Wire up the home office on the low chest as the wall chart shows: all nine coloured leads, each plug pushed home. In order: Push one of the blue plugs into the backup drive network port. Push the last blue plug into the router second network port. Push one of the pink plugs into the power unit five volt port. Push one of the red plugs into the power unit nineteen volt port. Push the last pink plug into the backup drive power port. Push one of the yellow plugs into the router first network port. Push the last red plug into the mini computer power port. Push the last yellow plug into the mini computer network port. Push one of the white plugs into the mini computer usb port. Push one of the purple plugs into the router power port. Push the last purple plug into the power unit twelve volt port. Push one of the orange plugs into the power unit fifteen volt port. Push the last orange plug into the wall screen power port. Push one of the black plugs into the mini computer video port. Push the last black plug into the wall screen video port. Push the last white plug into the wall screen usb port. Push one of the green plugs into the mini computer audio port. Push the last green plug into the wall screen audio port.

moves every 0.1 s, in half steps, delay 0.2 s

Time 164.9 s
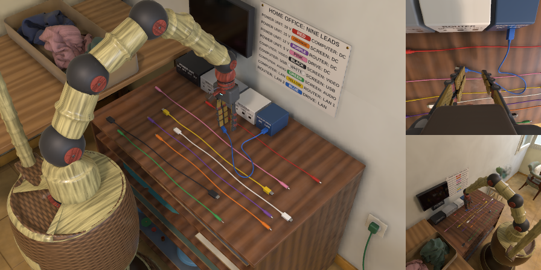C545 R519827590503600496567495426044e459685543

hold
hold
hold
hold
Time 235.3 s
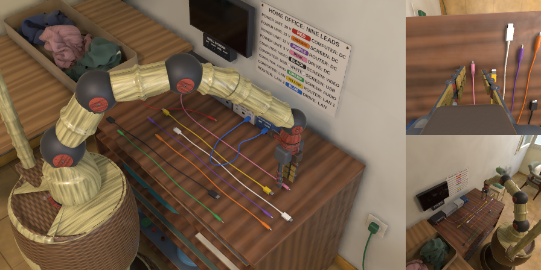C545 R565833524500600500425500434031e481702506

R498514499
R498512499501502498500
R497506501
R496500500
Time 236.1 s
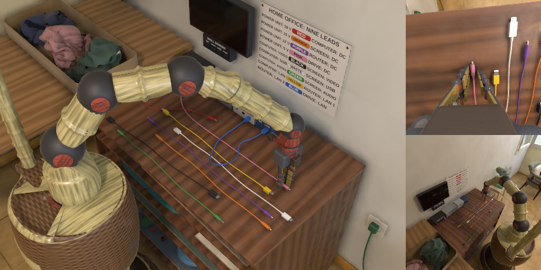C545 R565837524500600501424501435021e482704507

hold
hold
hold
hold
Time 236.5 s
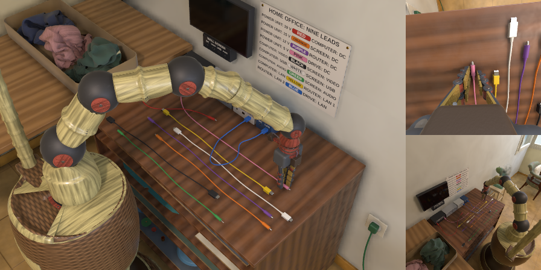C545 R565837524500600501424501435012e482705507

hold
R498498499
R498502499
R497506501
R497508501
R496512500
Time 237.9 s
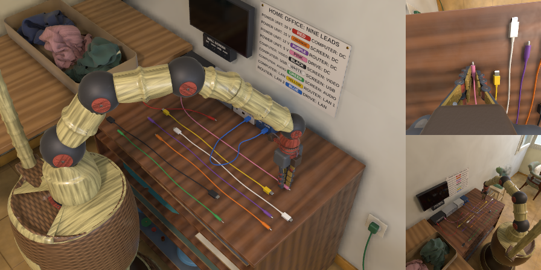C545 R565838524500600500424501435012e483705507

R496500500500500500496
hold
hold
hold
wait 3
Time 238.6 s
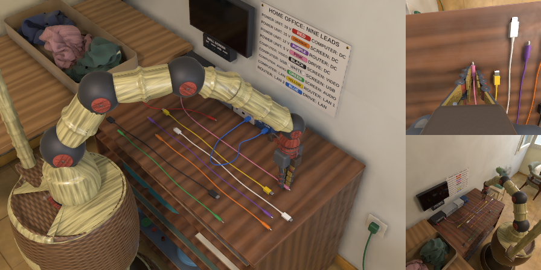C545 R565838524501600500424501435010e483705507

hold
R495480502499498502500
R491462507499492502495
R485442526500478500495
R471438544500464500495
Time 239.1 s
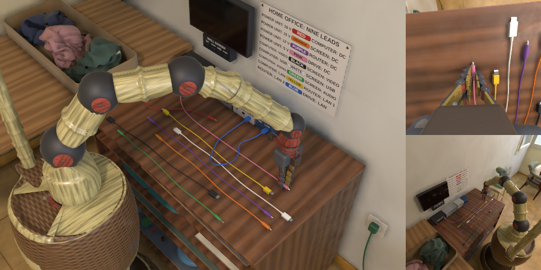C545 R565835525500600500425500434010e482703507

R462436564500450500500
R456440575499440502500
R454456578499436502500
R454472578499436502500
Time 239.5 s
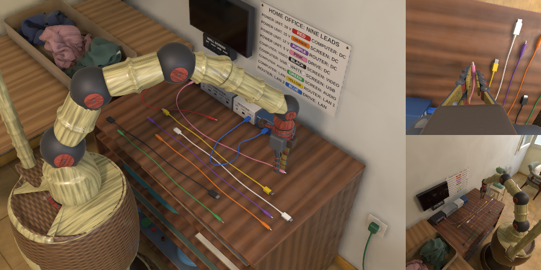C545 R558823537500600500450500413010e475694512

R454488578501436503500
R454492578502436501500
R452498578502436501500
R454498578502436501500
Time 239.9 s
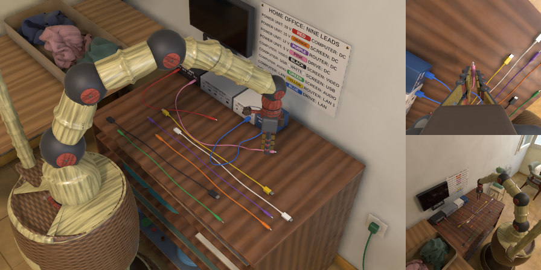C545 R548820555500600499499499400009e469691520

R456498579502436501500
R454498578502436501500
R456498575502438501500
R460502570502444501500
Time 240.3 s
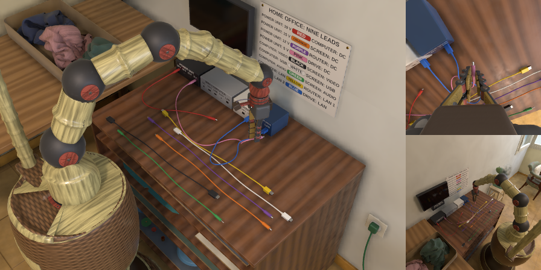C545 R540821569500600499538500408009e465690528

R476522562500456500500
R494544552500470500500
R508556538502484501500
R516550524
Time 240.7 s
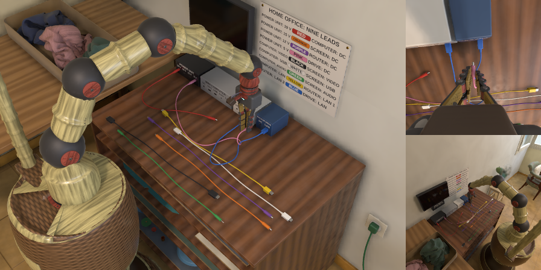C545 R535827583500600499567499426009e464694535

R515530515
R515510511
R511498509
R508496506500500500500
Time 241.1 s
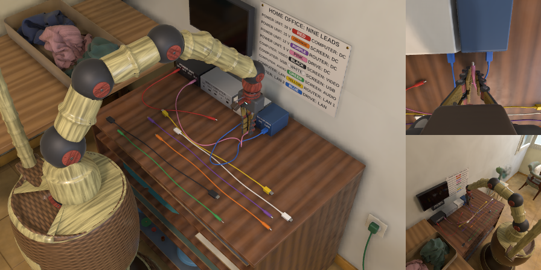C545 R539833587500600500568500427009e468701539

R503496503
hold
hold
hold
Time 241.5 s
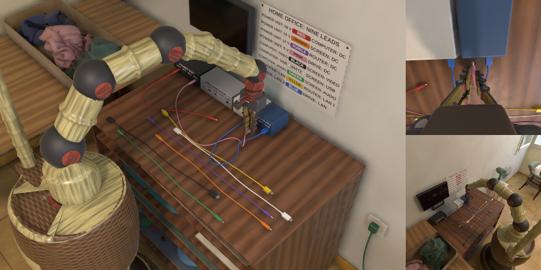C545 R540833588499600500568500427009e469702539

hold
hold
hold
R500498496
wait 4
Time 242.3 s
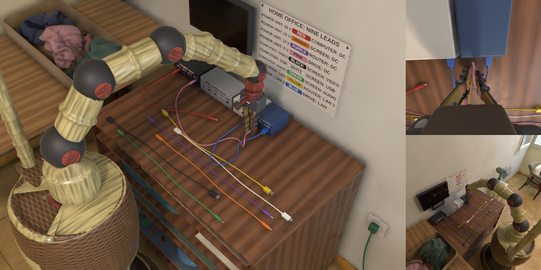C545 R540833587499600500568500427009e469702539

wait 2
R500496500
R503496503
R507494505
R508494506
R508494506501502498500
R508494506
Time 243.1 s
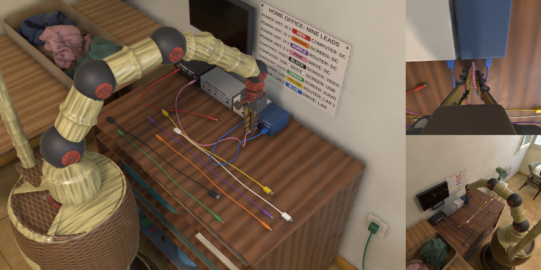C545 R541833588499600500568500427009e470703540

R506496507
R506496507
R506496507
R508494506
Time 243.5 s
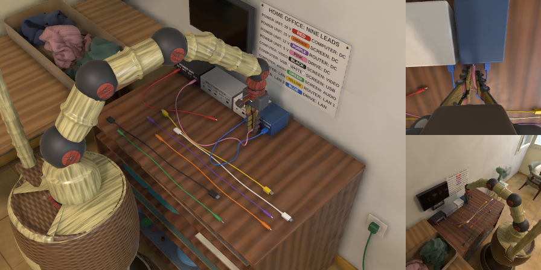C545 R543833590500600500567500426009e470704540

R508494508
R510494508
R511492509
R512492512
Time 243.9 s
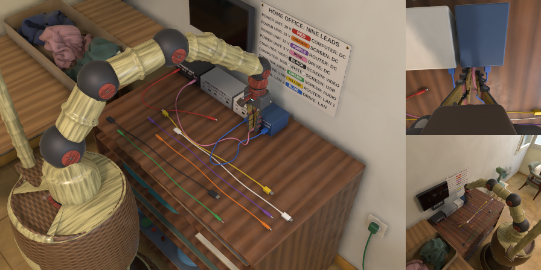C545 R544832590499600499567500426009e471706541

R512492512
hold
hold
hold
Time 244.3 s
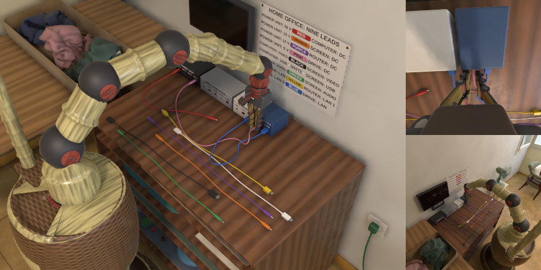C545 R545832591499600499567500426009e472707542

hold
R503494503
R502494501
R498496499
R497498497
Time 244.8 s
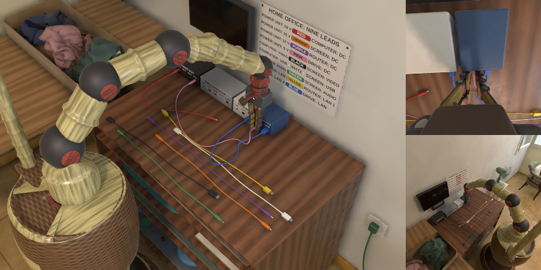C545 R545832591499600499567500426009e472707542

hold
R497496497500500500510
R496496498500500500507
hold
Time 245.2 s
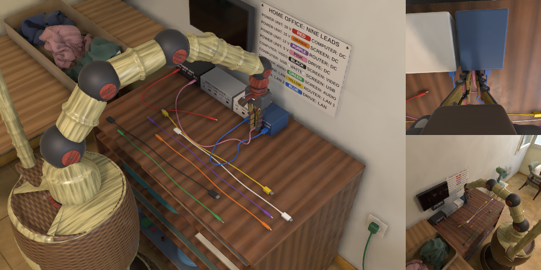C545 R545832591500600500567500426009e471706541

hold
hold
hold
hold
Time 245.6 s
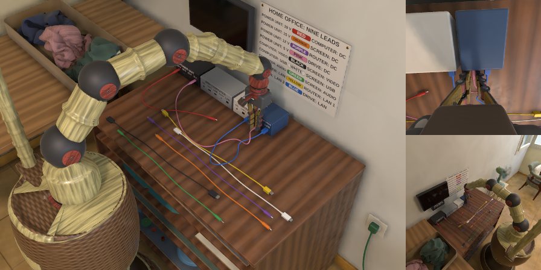C545 R545832591500600500567500426017e471706541

hold
R499478497
R499458493500502500527
R498440478500512500500
R495444459500524500500
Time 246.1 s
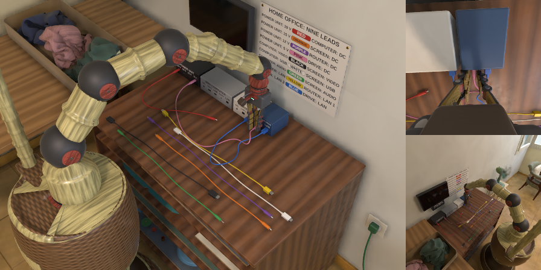C545 R545830591500600500567500426016e470703540

R499462439500540500500
R502484423500552500500
R504498413499560502500
R505498409500564500500
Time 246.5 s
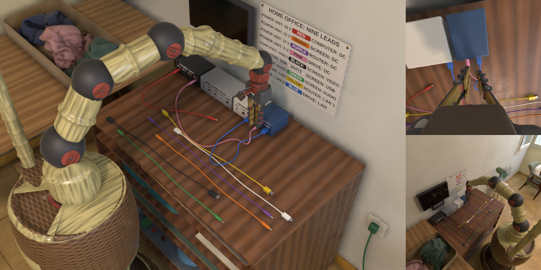C545 R544822580500600500546500411027e468696533

R504498408500564500500
R503498406500564500500
R505496409498564499500
R504498408497564501500
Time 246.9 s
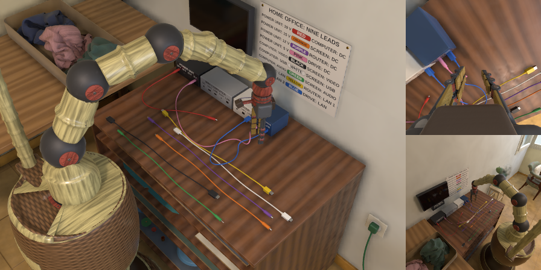C545 R546822564500600501508501400043e468691524

R504498408497564501500
R504498408500564500500
R502498408498564499500
R502504408498562499500
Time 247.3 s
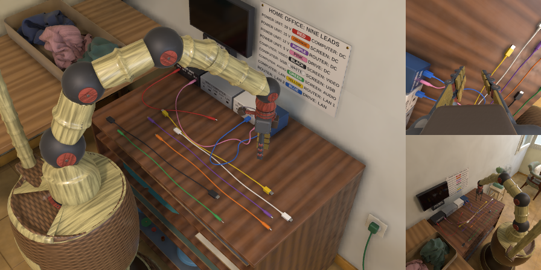C545 R547822543500600501458500409043e469688515

R504520413498550499500
R503536421500536500500
R500540444500520500500
R499532465
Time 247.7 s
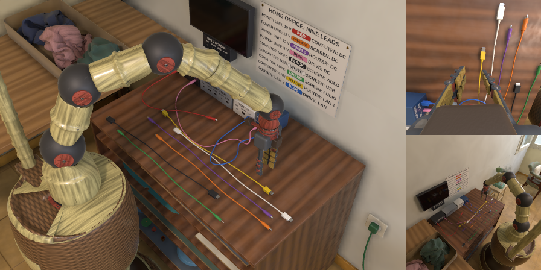C545 R548826525500600501428500430043e470689506

R497516486498500499500
hold
hold
hold
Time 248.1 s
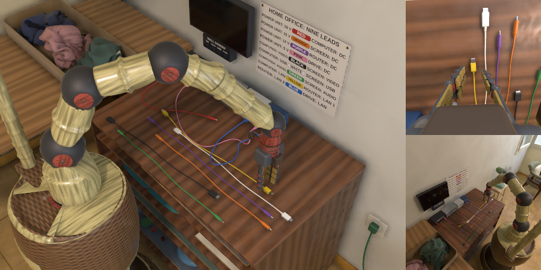C545 R548831520500600501426500433043e472691504

hold
hold
hold
R497496501
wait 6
R496508500500500500481
R496518500
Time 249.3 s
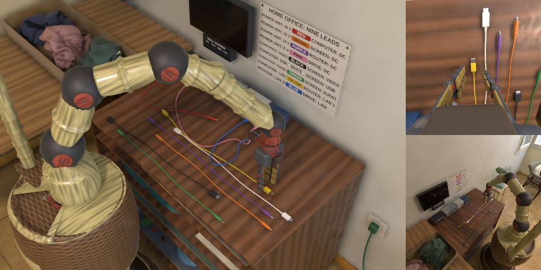C545 R548831520500600500426500433043e472691504

R496524500
R497520501
R497516501
R498512499
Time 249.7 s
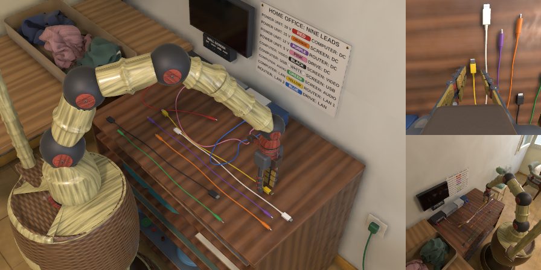C545 R548837520499600500426500433027e474694505

R498506499
R498502499
hold
R498500499498500499486
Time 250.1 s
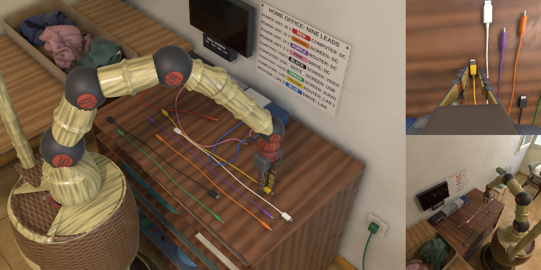C545 R548838520500600500426500433024e475695505

hold
hold
hold
hold
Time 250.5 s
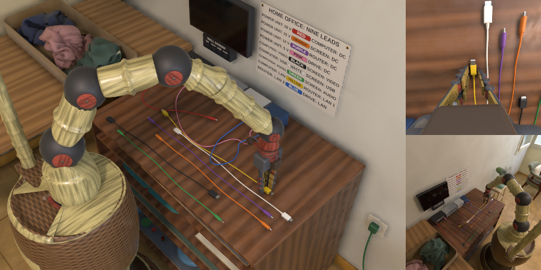C545 R548838520500600500426500432023e475695505

hold
hold
hold
hold
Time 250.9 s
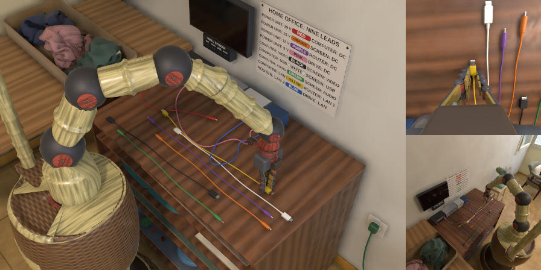C545 R548838520501600500426500433014e475695505

hold
R496482500
R495460502500498500490
R494430508500494500500
R491410516500490500500
R490396524500488500500
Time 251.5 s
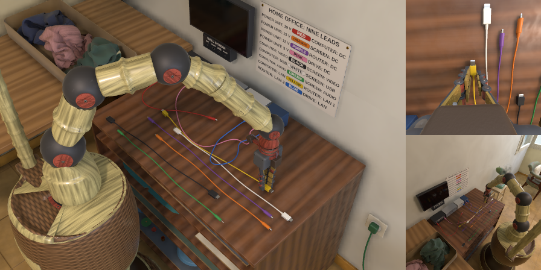C545 R547829521501600500428500431014e472691505

R488390528499486502500
R488388530499484502500
R488388530499482502500
R488388530499482502500
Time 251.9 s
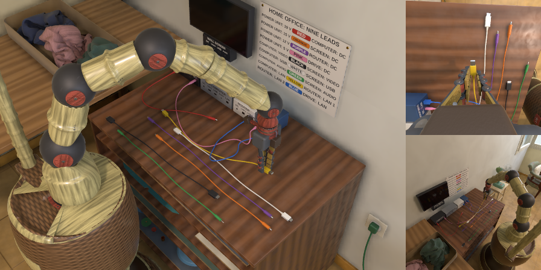C545 R546808527501600500435500424014e463679506

R488386530500482500500
R486388533500480500500
R480396542499476502500
R474424563499464502500
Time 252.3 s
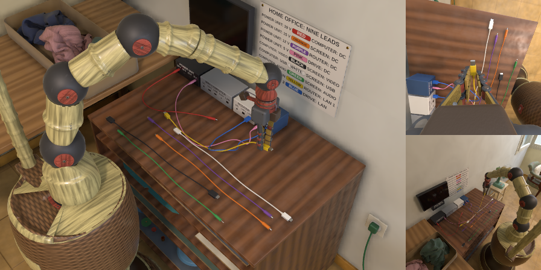C545 R543786533501600500446500416014e453670506

R467458584499452502500
R463506593501446503500
R464540591502448501500
R465562585502450501500
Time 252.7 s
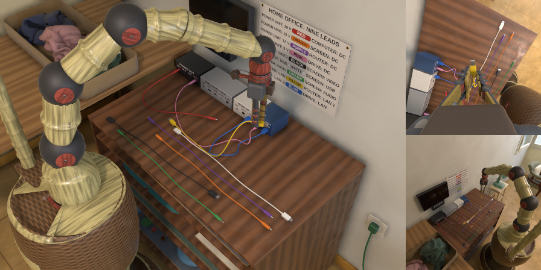C545 R538779547501600499472499404014e449667511

R463566582502450501500
R463568582502450501500
R463568582503450499500
R465566583503450499500
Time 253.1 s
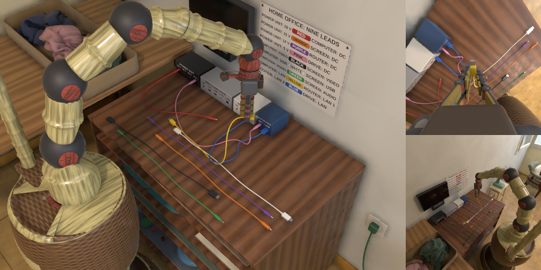C545 R530795567500600499511499401014e451672520

R466566581502452501500
R466568581502452501500
R466568581502452501500
R468568578503452499500
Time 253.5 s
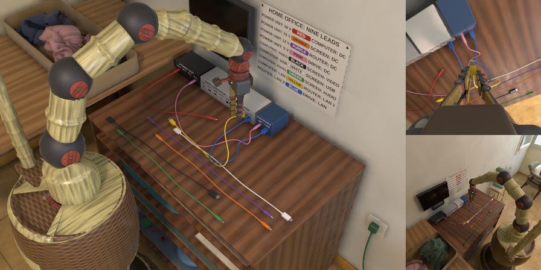C545 R523809584500600499544499410014e453679531

R474568574503458499500
R488570560503470499500
R505570545502482501500
R518562529
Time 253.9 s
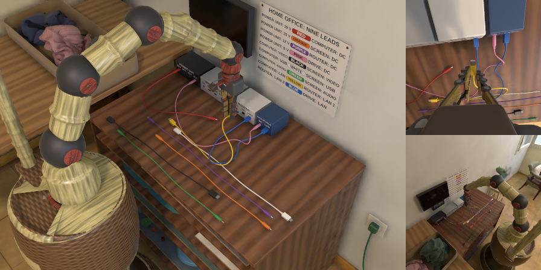C545 R519824598500600499566499425014e455689542

R520548519503498499500
R518526514
R513508510
R510498506
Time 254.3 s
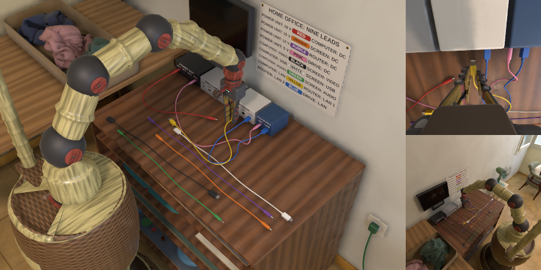C545 R523833602500600500568500426014e460698547

R507496505
R506496502
hold
hold
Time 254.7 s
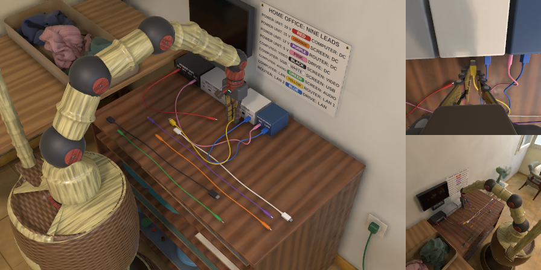C545 R524833604500600500568500426014e461700548

R499496497
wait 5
R500496496
hold
Re501522503
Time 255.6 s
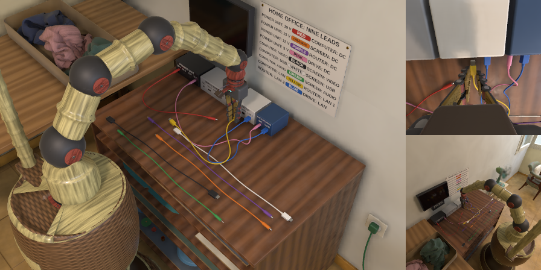C545 R525833604501600500567500426014e461700548

hold
hold
hold
hold
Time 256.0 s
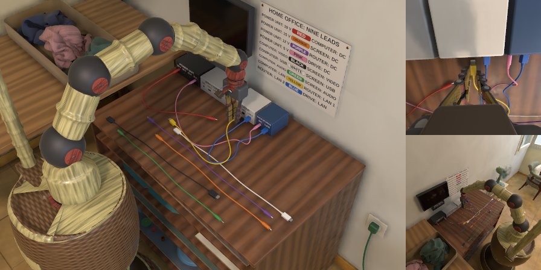C545 R525833604500600500567500426014e461700547

hold
R502498501
R503496503
R506496507
R506496507
R508496508
R508496506
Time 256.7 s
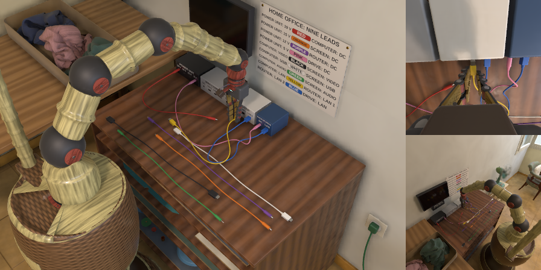C545 R526833605500600500567500426014e461701548

R508496506
R507498505
R507494505
R510494508
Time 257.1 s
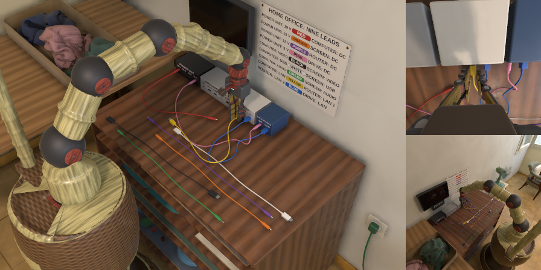C545 R527833606500600500567500426014e462703549

R511494509
R513494510
R511492509
R515492511
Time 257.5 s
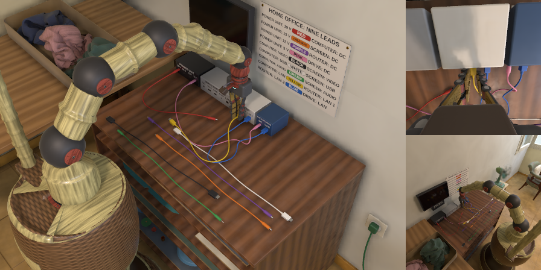C545 R528833608499600499568500426014e463704550

R514492512
hold
R508492506
hold
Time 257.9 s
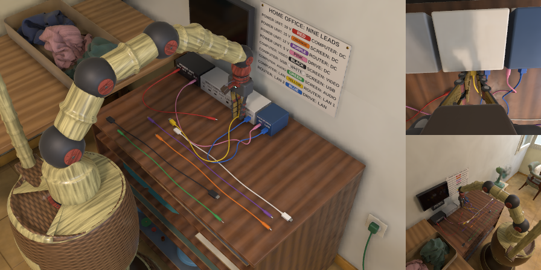C545 R529833608499600499568500426014e464706550

hold
R507494505
R504494502
R503496499
R499496497
hold
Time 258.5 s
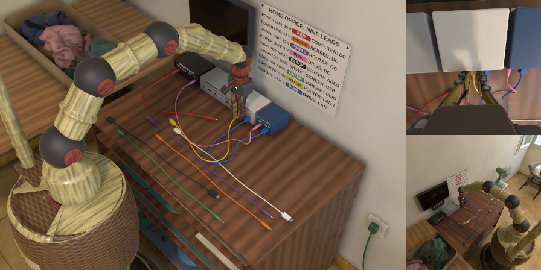C545 R529833608500600500568500426014e464705550

R499496497500500500510
R499496497500500500507
hold
hold
